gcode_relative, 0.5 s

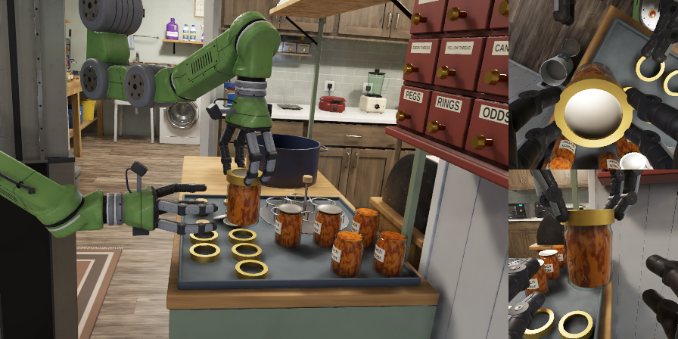R 485 286 189, 31 95 0, 95 -31 0, 98, tips 18 -57 147, 18 57 147, -18 57 147, -18 -57 147. L 504 364 254, 0 0 -100, -100 -3 0, 56, tips 19 36 146, 18 -36 146, -18 -36 146, -18 36 146. Base. Camera 1179 -80 485, -79 55 -27, 55 83 7

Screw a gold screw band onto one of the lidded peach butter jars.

T1 G91 G1 X9.4 Y40.6 Z0.7 A0.0 B0.0 C0.0 S86.7
T1 M100 (thumb) 0.0 5.9 0.0
T1 M100 (index) 0.0 -6.2 0.0
T1 M100 (middle) 0.0 -6.2 0.0
T1 M100 (ring) 0.0 6.2 0.0
T2 G91 G1 X0.0 Y0.0 Z0.0 A0.0 B0.0 C0.0 S40.9
